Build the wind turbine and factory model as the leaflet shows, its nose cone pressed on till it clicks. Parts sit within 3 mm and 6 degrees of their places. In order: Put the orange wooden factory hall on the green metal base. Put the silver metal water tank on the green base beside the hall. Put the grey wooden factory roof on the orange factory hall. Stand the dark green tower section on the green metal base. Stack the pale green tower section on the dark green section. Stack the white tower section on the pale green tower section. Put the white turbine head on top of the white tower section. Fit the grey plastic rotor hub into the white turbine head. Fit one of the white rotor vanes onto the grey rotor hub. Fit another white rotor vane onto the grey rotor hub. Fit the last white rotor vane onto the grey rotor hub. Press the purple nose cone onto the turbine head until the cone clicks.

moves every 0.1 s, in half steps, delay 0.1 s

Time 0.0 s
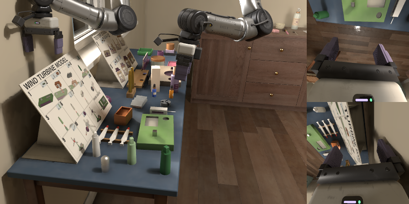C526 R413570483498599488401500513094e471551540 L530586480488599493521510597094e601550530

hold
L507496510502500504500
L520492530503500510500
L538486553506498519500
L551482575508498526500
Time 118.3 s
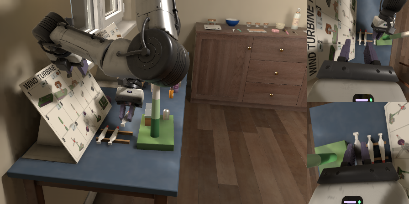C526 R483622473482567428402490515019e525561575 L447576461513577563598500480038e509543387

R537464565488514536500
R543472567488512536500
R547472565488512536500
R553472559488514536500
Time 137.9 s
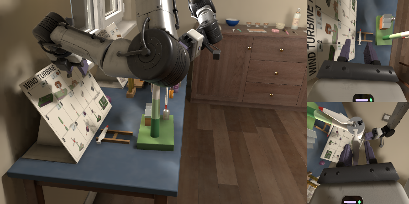C526 R525569486427537443498415448034e560540594 L447576461513577563598500480038e509543387

R543474572497504490500
R513488580494508481497
R475504581490510473500
R445518581490512470500
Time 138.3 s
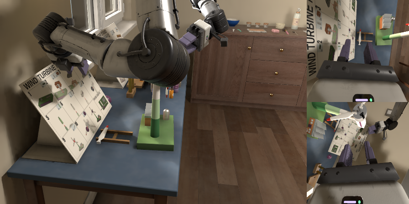C526 R529567502429544444485414452034e559532608 L447576461513577563598500480038e509543387

R425528577490514467500
R422532571490514467500e443486560
R418536563490512467500
R413542553490512467500
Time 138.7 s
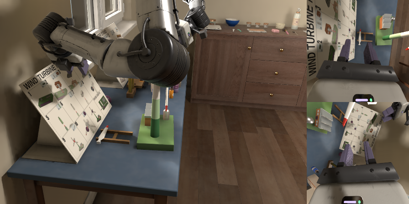C526 R513573517436556447461417461031e547529621 L447576461513577563598500480038e509543387

R410548537490514467500
R410554520490514467500e432524511
R410558500490512467500
R412560481491512466500e438550473
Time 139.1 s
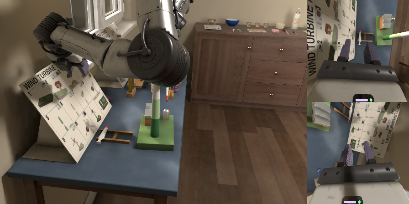C526 R494584522446565447439426472031e534533624 L447576462513577563598500480038e509543387

R421560459489512464500e449560452
R427558443488512466500e443564443
R436556432490512467500e447566431
R442554424491512466500e455562419
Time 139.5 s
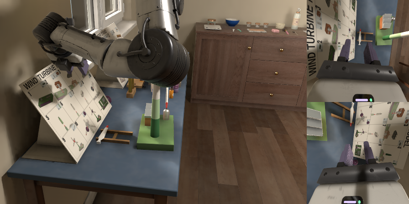C526 R478596512458573446421441483031e522546613 L447576462513577563598500480038e509544387

R452552417489512464500e455558414
R455550414488512466500e449550412
R457546411490512467500e465546404
R462544407491512466500
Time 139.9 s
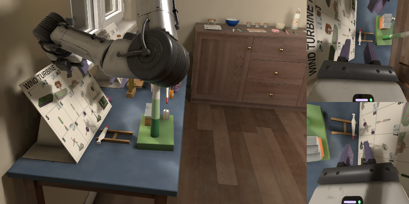C526 R468607494471577443408462495031e514557594 L447576462513577563598500480038e509544387

R466546405489514464500
R465550409490514467500
R473562422490512467500e449514417
R481572441490510470500e449508435
